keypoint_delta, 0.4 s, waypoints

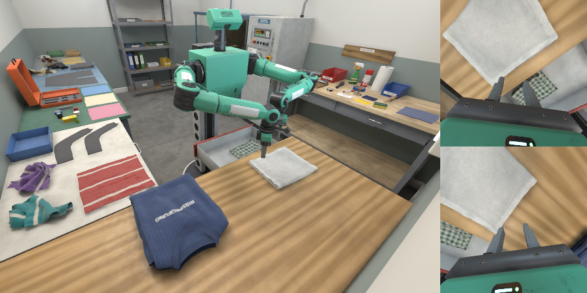R 232 594 794, 0 100 -9, -19 -9 -98, 42. L 323 590 963, 6 100 -3, -96 7 27, 42. Base. Camera 1555, 2 58 82, 100 -3 0

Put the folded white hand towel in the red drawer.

R529507437524494527480509534 L450512454487499487500502531 B500500500
